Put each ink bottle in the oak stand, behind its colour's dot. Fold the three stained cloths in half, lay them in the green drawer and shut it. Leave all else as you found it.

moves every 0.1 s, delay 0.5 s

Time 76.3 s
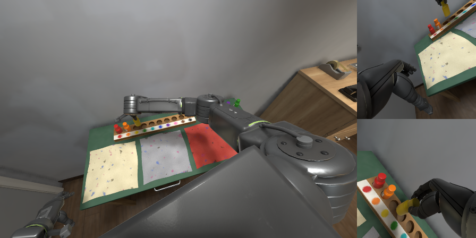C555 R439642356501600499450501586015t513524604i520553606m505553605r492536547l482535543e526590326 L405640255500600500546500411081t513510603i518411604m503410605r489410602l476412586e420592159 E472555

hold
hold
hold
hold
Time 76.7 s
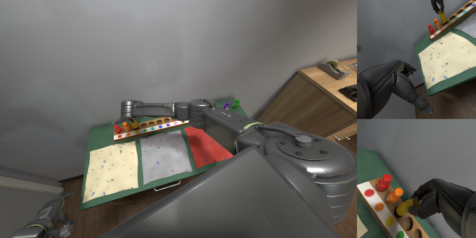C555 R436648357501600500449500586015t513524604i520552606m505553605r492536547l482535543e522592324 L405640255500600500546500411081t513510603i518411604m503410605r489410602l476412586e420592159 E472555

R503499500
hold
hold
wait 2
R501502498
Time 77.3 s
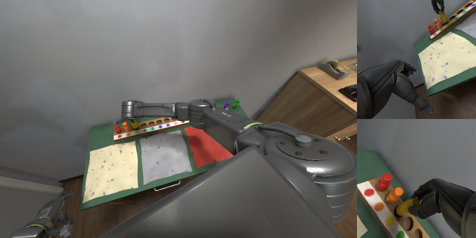C555 R436648357500600500449500586015t513524604i520552606m505553605r492536547l482535543e522592324 L405640255500600500546500411081t513510603i518411604m503410605r489410602l476412586e420592159 E472555

R502506497
R502509497
R502511498
R501511499
R501510499
R501506499
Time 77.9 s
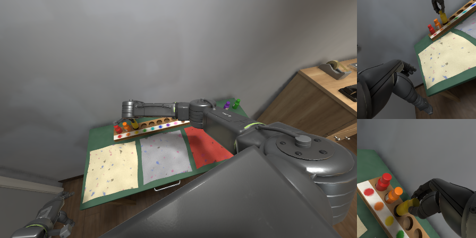C555 R436648357500600500449500586015t513524604i520552606m505553605r492536547l482535543e523592324 L405640255500600500546500411081t513510603i518411604m503410605r489410602l476412586e420592159 E472555

hold
hold
hold
Rt501508498i500495499m500496499
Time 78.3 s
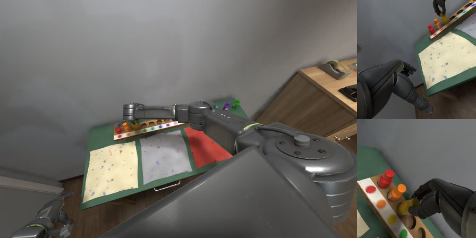C555 R437652356501600500449501586015t513524604i520552606m505553605r492536547l482535543e522594322 L405640255500600500546500411081t513510603i518411604m503410605r489410602l476412586e420592159 E472555

Rt499500500i500499500m500499500
Rt500499500i500501500m500501500
Rt500499500i499502500m500502500
Rt500499500i499503500m500503500
Rt500498500i500503500m500503500
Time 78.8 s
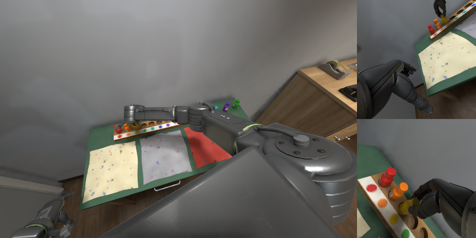C555 R437654356500600500449500586015t513524604i520552606m505553605r492536547l482535543e522594322 L405640255500600500546500411081t513510603i518411604m503410605r489410602l476412586e420592159 E472555

Rt500492500i500509500m500508500r500500502l500499503
Rt500493500r500499503
Rt500496500r500498506l501498505
Rl500500503
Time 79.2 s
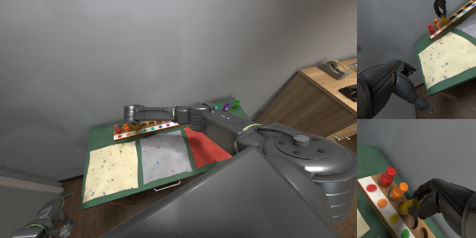C555 R437654356500600500449500586020t513522605i520554606m505554605r492536547l482535543e522594322 L404640255500600500546500411081t513510603i518411604m503410605r489410602l476412586e420592159 E472555

Rr500500503l500500503
Ri500499500r500500502
Rr500500502
hold
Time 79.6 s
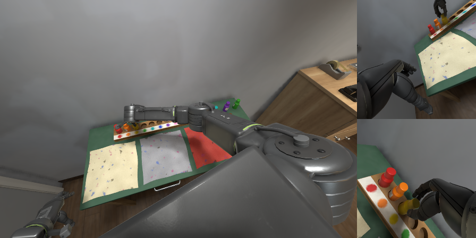C555 R437654356500600500449500586034t512516605i520563606m505562605r492535549l481534545e522594322 L405640255500600500546500411081t513510603i518411604m503410605r489410602l476412586e420592159 E472555

Rr500500501l501500501
hold
hold
R501491500i500501500m500501500l500499501
R502481500t500498500i500502500m500502500
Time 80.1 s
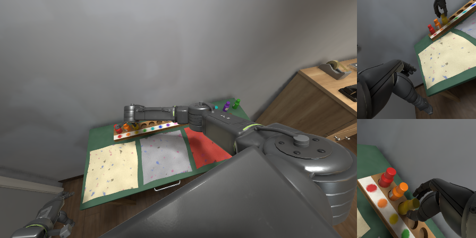C555 R437654356500600500449500586035t512515605i520563606m505563605r492534555l482534549e522594322 L405640255500600500546500411081t513510603i518411604m503410605r489410602l476412586e420592159 E472555

R506470501e509488512
R513466503
R528471507500503500500
R543480512500506500500
R556490514500507500500
R561496516500508500500e553497508
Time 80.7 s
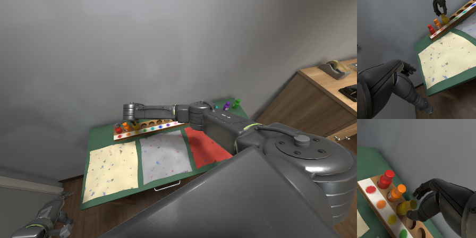C555 R437648356500600500449500586037t512514605i520564606m505565605r492534555l482533550e523592324 L405640255500600500546500411081t513510603i518411604m503410605r489410602l476412586e420592159 E472555

R564499517500508500500e554495505
R564500517499508500500e553493502
R564500517499508499500e552492499
R564500516500508499500e551490497
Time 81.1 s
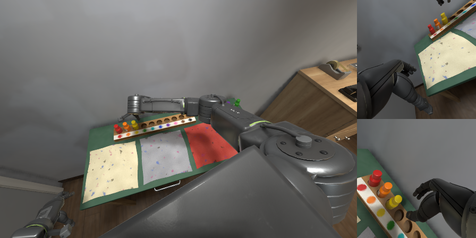C555 R449640360500600500453500589038t512514605i520565606m505565605r492534555l482533550e536590328 L405640255500600500546500411081t513510603i518411604m503410605r489410602l476412586e420592159 E472555

R564500516500508499500
R563499517500507500500
R563499517500507500500
R563499517500508500500m500501500
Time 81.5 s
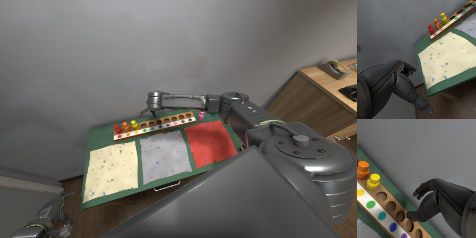C555 R471640365500600500462500593038t512514605i520565606m505565605r492534555l482533550e555588329 L404640255500600500546500411081t513510603i518411604m503410605r489410602l476412586e419592159 E472555

R563500516500508500500
R563499516500508500500
R563499516500508499500
R563499516500508499500e533476487
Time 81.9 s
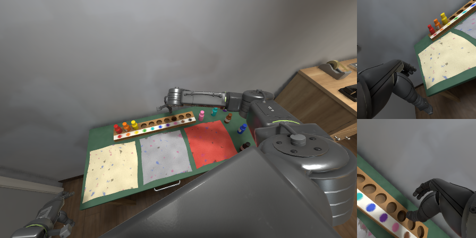C555 R493640371500600500471500596038t512514605i520565606m505565605r492534555l482533550e572584326 L404640255500600500546500411081t513510603i518411604m503410605r489410602l476412586e419592159 E472555

R562499516500508499500
R562499516500508500500
R562499516500508500500
R563499516500507500500i500501500
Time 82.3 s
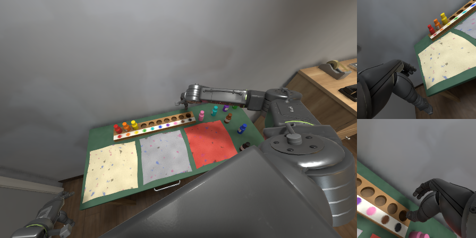C555 R515640377500600500480500598039t512513605i520565606m505566605r492534555l482533550e586578321 L404640255500600500546500411081t513510603i518411604m503410605r489410602l476412586e419592159 E472555

R563499516500507500500
R563499516500508500500
R563499516500508500500
R562499516501508499500
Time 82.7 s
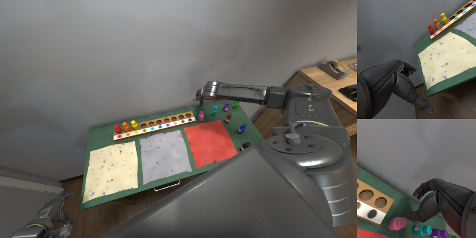C555 R537640383500600500490500599039t512513605i520565606m505566605r492534555l482533550e596570316 L404640255500600500546500411081t513510603i518411604m503410605r489410602l476412586e419592159 E472555

R563499516501508499500
R562499516501508499500
R561499516500508500500
R557501514500508500500
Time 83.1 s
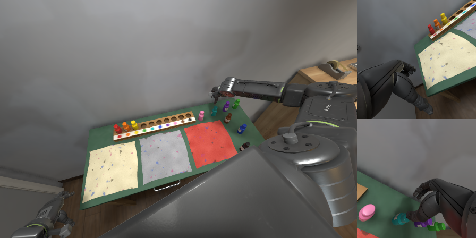C555 R559640389499600499499501600039t512513605i520566606m505566605r492534555l482533550e602564312 L404640255500600500546500411081t513510603i518411604m503410605r489410602l476412586e419592159 E472555

R549505512500507499500
R540509510501506499500
R529514507
R520519504
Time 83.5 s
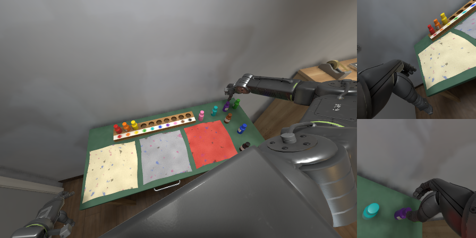C555 R581640395500600500508500600039t512513605i520566606m505566605r492534555l482533550e604561310 L404640255500600500546500411081t513510603i518411604m503410605r489410602l476412586e419592159 E472555

R511523502
R504526500i500499500m500499500
R501525499
R500521499
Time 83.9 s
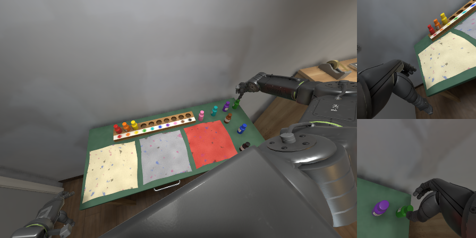C555 R597643399500600500516500599039t512513605i520566606m505566605r492534555l482533550e603563311 L404640255500600500546500411081t513510603i518411604m503410605r489410602l476412586e419592159 E472555

R500513499
R500506499
hold
hold
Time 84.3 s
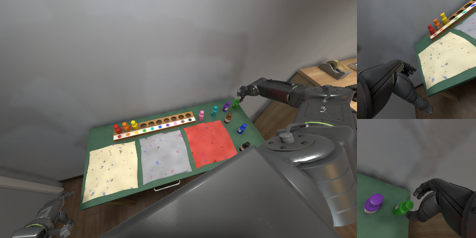C555 R599652399500600500516500599039t512513605i520565606m505565605r492534555l482533550e600569312 L404640255500600500546500411081t513510603i518411604m503410605r489410602l476412586e419592159 E472555

hold
hold
R499499499
R498498498
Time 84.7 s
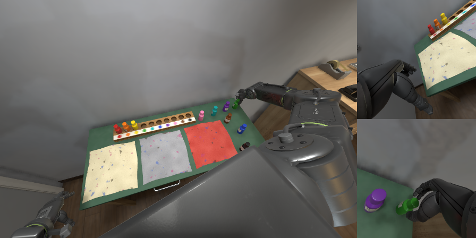C555 R600656399500600500516500599039t512513605i520565606m505565605r492534555l482533550e598572313 L404640255500600500546500411081t513510603i518411604m503410605r489410602l476412586e419592159 E472555

hold
hold
R499499499
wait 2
Rt500503500i500496500m500498500
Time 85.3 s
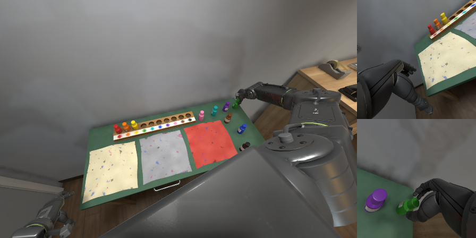C555 R599656399500600500516500599039t512513605i520565606m505565605r492534555l482533550e598572313 L404640255500600500546500411081t513510603i518411604m503410605r489410602l476412586e419592159 E472555

Rt500505500i500493500m500495500
Rt500505500m500495500
Rt500505500i500493500m500495500
Rt500505500i500493500m500495500
Rt500505500i500493500m500495500
Rt500505500i500493500m500495500
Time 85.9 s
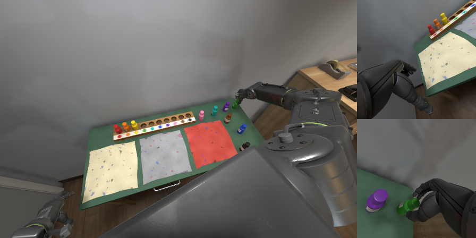C555 R599656399500600500516500599033t512516605i520561606m505563605r492534555l482533550e598572313 L404640255500600500546500411081t513510603i518411604m503410605r489410602l476412586e419592159 E472555

Rt500503500i500498499m500495500
Rt500500499m500495500
Ri500499499m500494500
Rt501508498i500494499m500498499l500500499
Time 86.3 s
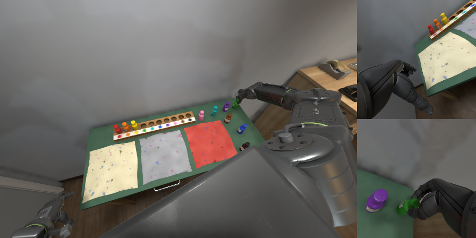C555 R599656399500600500516500599020t513521605i520553606m505556605r492534555l482533550e598572313 L404640255500600500546500411081t513510603i518411604m503410605r489410602l476412586e419592159 E472555

Rt501515497i499492498m500498498r500500498l501500498
Rt501514497
Rt501514497m500496498r500500497l501500498
Rt502513497i498492498m500495498l501500498
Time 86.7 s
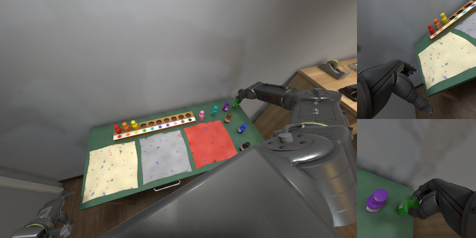C555 R599656399500600500516500599018t512520605i520552605m505551606r492534555l482533550e598572313 L404640255500600500546500411081t513510603i518411604m503410605r489410602l476412586e419592159 E472555

Rr500500498
Rm500494497r500500498l500500498
Rt502514497r500500498l500500498
R500498499i499491497r500500498l500500498
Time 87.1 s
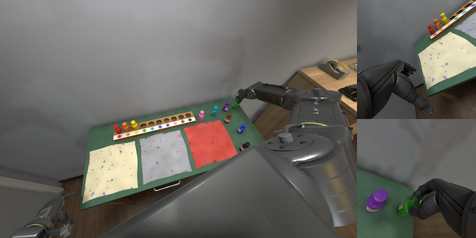C555 R599656399500600500516500599016t512523605i520550606m505552605r492534553l483533548e598572313 L404640255500600500546500411081t513510603i518411604m503410605r489410602l476412586e419592159 E472555

R500491499t503515496r500500498l500500498
R500482499r500501498l500501498
R500467499
R499455499
R495447498t503516495i498491496r499501499l500501499
R488445496t503517495i497490496m499493497
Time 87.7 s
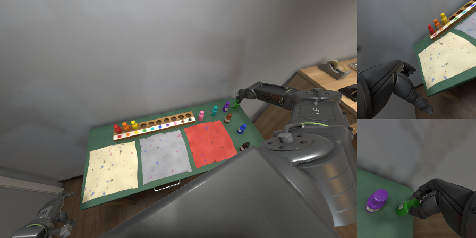C555 R599656399500600500516500599015t512523605i520550606m506552605r492534550l483533545e599571313 L404640255500600500546500411081t513510603i518411604m503410605r489410602l476412586e419592159 E472555

R472457491499496500500
R455472487499492500500r500501499l500501500
R443487483499489500500
R438494482500488501500
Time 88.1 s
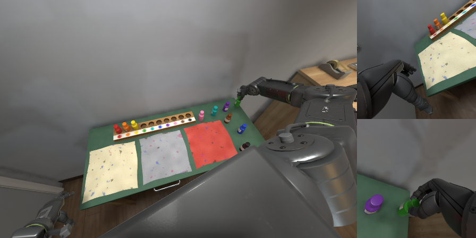C555 R599644399501600500516500599015t512523605i521550606m506552605r492535548l482534543e604563310 L404640255500600500546500411081t513510603i518411604m503410605r489410602l476412586e419592159 E472555

R436498482500489501500
R435500482500489501500
R436500482500489501500e491508511
R436500482500489501500
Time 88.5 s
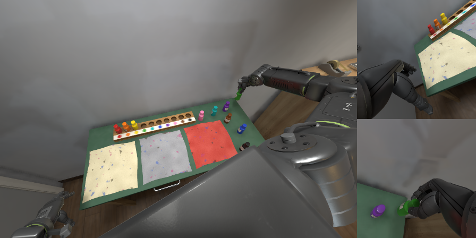C555 R588631397501600500511500599015t512523605i520550606m505552605r491536547l482535543e607556308 L404640255500600500546500411081t513510603i518411604m503410605r489410602l476412586e419592159 E472555

R437499482500489500500
R436500482500489500500t502517495m500494498
R436500482500489500500
R437500482500489501500
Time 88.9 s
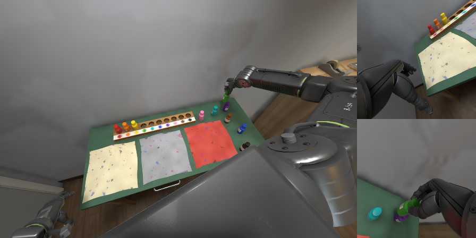C555 R566630391501600500497500600015t513523605i520550606m505552605r491536547l482535543e605559309 L404640255500600500546500411081t513510603i518411604m503410605r489410602l476412586e419592159 E472555

R437501481499490501500
R437502481499491501500
R437503482500493500500
R437504482500494500500
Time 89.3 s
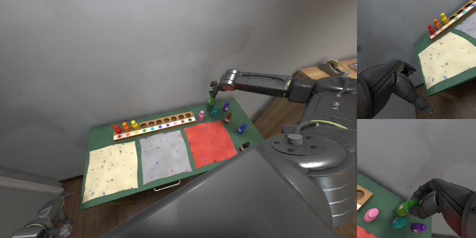C555 R544630385501600500484500599015t512523605i520550606m505552605r491536547l482535543e600564314 L404640255500600500546500411081t513510603i518411604m503410605r489410602l476412586e419592159 E472555

R437505482500495500500
R438506481500495501500e458521516
R438506481500495501500
R438506481501495501500
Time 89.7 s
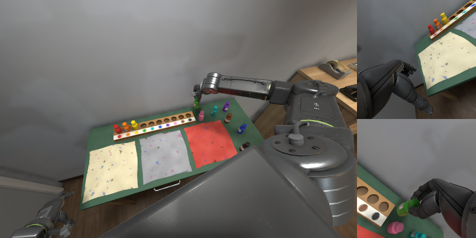C555 R521631379500600499472501596015t512523605i520550606m505552605r491536547l482535543e591572321 L404640255500600500546500411081t513510603i518411604m503410605r489410602l476412586e419592159 E472555

R438506482501495500500
R438507482500495500500
R438506482500495500500e446514506
R438506482500495501500e445511503
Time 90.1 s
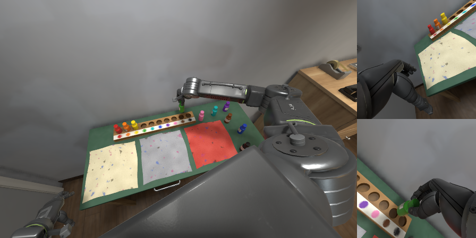C555 R499633373500600499466501594015t512523605i520550606m505552605r491536547l482535543e576580326 L404640255500600500546500411081t513510603i518411604m503410605r489410602l476412586e419592159 E472555

R439507482501495501500e445509500
R442509482501495501500e447508497
R452514484500496500500
R463520488500497500500
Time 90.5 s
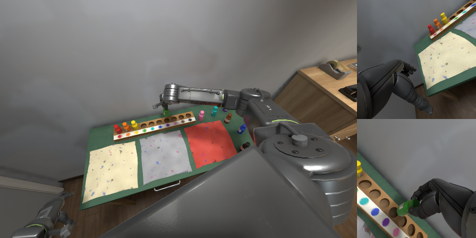C555 R477636367501600499460501592015t512523605i520550606m505552605r491536547l482535543e558586329 L404640255500600500546500411081t513510603i518411604m503410605r489410602l476412586e419592159 E472555

R478522493
R490521496
R499514499
hold
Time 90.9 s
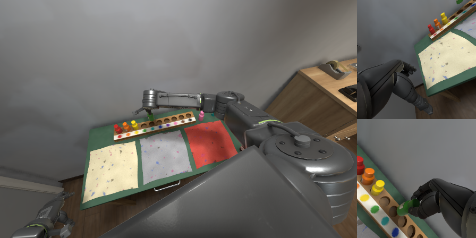C555 R456639361500600500455500589015t512523605i520550606m505552605r491536547l482535543e540589329 L404640255500600500546500411081t513510603i518411604m503410605r489410602l476412586e419592159 E472555

hold
hold
hold
hold
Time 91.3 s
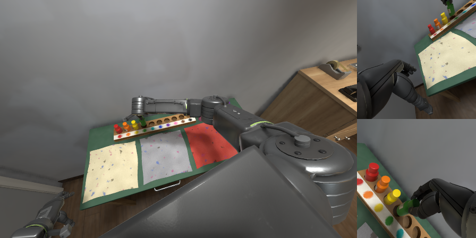C555 R448646359501600500453501588015t512523605i520550606m505552605r491536547l482535543e533592326 L405640255500600500546500411081t513510603i518411604m503410605r489410602l476412586e420591159 E472555

hold
R502500500
hold
hold
R502499500
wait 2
R500502499
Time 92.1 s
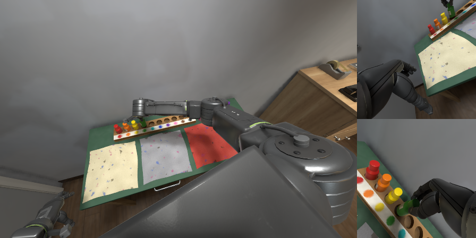C555 R448647359500600500453501588015t512523605i520550606m505552605r491536547l482535543e534592326 L404640255500600500546500411081t513510603i518411604m503410605r489410602l476412586e419591159 E472555

R498506499
R498510498t502516495i498488496m500494498
R500512499
R501512499
R502511499
hold
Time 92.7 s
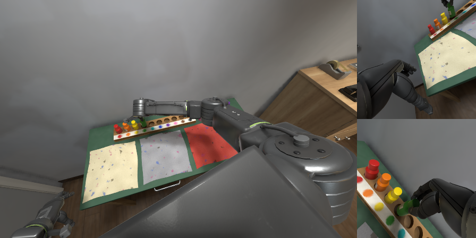C555 R448648359500600500453501588015t512523605i520550606m505552605r491536547l482535543e533593326 L404640255500600500546500411081t513510603i518411604m503410605r489410602l476412586e419591159 E472555

hold
R500500500
hold
hold
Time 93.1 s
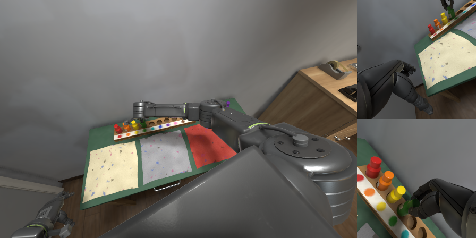C555 R448652359501600500453501588015t512523605i520550606m505552605r491536547l482535543e532594325 L404640255500600500546500411081t513510603i518411604m503410605r489410602l476412586e419591159 E472555

Rt502513497i499492497m500496498
Rt501504499i500497499m500499499
Rt500499500i500501500m500501500
Rt500499500i499501500m500501500
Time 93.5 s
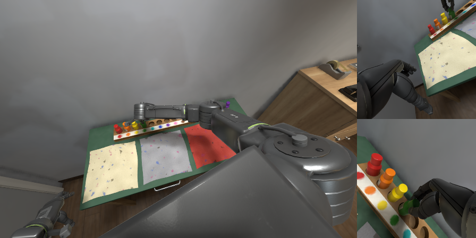C555 R447654359500600500453501588015t512523605i520550606m505552605r491536547l482535543e532595324 L404640255500600500546500411081t513510603i518411604m503410605r489410602l476412586e419592159 E472555

Rt500499500i499502500m500502500
Rt500498500i500502500m500503500
Rt501495500i500507500m500506500r500499501l500499501
Rt501492500i500512500m500509500l500500502
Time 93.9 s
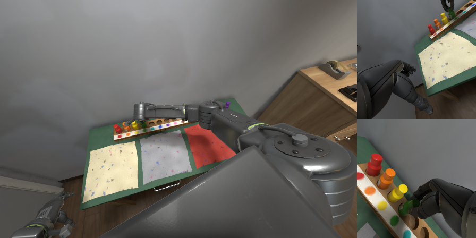C555 R447654359500600500453501588017t511522605i520550606m505552605r491536547l482535543e532595324 L404640255500600500546500411081t513510603i518411604m503410605r489410602l476412586e419592159 E472555

Rt501494500r500499505l500499503
Rt501499500i500505500m500504500r500499504l501498504
Rl501498504
Rr500499503l500500502
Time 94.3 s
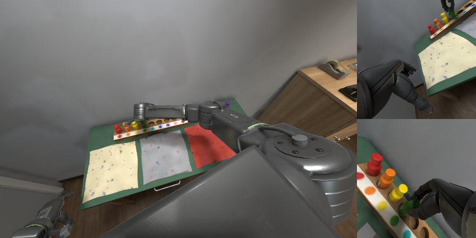C555 R447654359500600500453501588022t511520605i520553606m505555605r491536547l482535543e532595324 L404640255500600500546500411081t513510603i518411604m503410605r489410602l476412586e419592159 E472555

Rl500500501
Rl500500501
Rr500500502
Rl500500501
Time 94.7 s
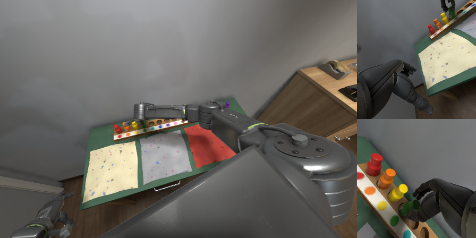C555 R447654359500600500453501588036t512514605i520563606m505563605r492534551l482533547e532595324 L404640255500600500546500411081t513510603i518411604m503410605r489410602l476412586e419591159 E472555

hold
Rl501500501
R502498499
R502490499
R502481500t500499500i500502500m500502500
R506470501
R514466503m500501500e516486512
R530471506500502500500e530487512
